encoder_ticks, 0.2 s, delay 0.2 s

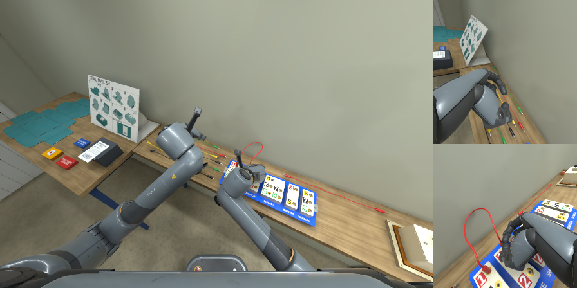R joints -3 12 -43 113 -42 -95 142, 486 -150 73, 68 11 -72, 2 -99 -13, 0, tips 18 38 106, 24 50 107, 6 44 68, -13 41 61. L joints 18 23 -38 130 -6 -94 115, 538 68 228, 46 -55 -70, -65 -75 16, 8, tips 17 -29 108, 25 -63 109, 6 -44 75, -13 -40 67. Torso joints 721. Base. Head 0 48. Camera 127 1 625, 67 0 -74, 0 -100 0
2009,2185,1564,3333,1568,961,3669,0,18,38,106,24,50,107,6,44,68,-13,41,61,2257,2315,1614,3527,1976,973,3361,8,17,-29,108,25,-63,109,6,-44,75,-13,-40,67,721,0,0,2048,2047,2593

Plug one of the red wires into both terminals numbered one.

2012,2184,1568,3313,1574,973,3676,0,18,40,106,24,50,107,6,44,69,-13,42,61,2261,2313,1615,3521,1979,975,3361,8,17,-29,108,25,-64,109,6,-44,75,-13,-41,67,721,0,0,2048,2047,2593
